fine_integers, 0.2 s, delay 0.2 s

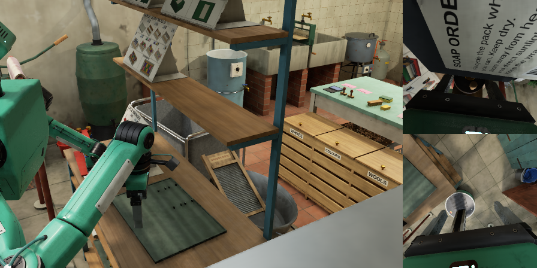R 507 -280 1345, 0 0 -100, 0 -100 0, 110. L 167 646 914, -23 56 -79, -93 -38 0, 69. Base. Camera 622 -1097 1957, 5 90 -44, 100 -5 0
50693,-28022,134531,-31409,0,38,11000,16662,64639,91433,-22211,14928,7525,6880,0,0,0

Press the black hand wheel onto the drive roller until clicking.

50638,-27967,134580,-31415,2,15,11000,15815,64625,91143,-22253,14902,7602,5921,-3,-5,4
